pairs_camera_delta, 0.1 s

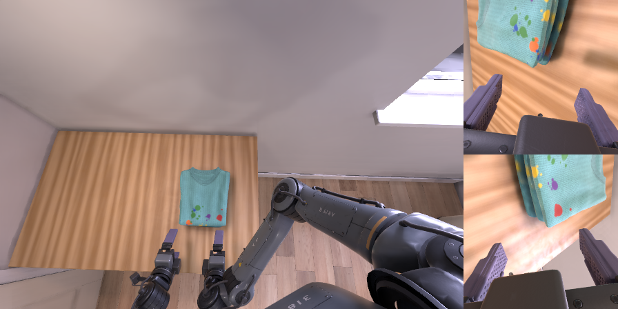R -45 330 762, 2 -34 94, 2 -94 -34, 94. L -210 325 764, 2 -33 94, -2 94 33, 94. Base. Camera 956, 0 -36 -93

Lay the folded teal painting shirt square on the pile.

R: position x=+0 y=+4 z=-16 rotation rx=-5.0 ry=+0.0 rz=+0.0 | L: position x=-5 y=+4 z=-16 rotation rx=-5.0 ry=+0.0 rz=+0.0 | base forward=+0 left=+0 turn_left=+0.0
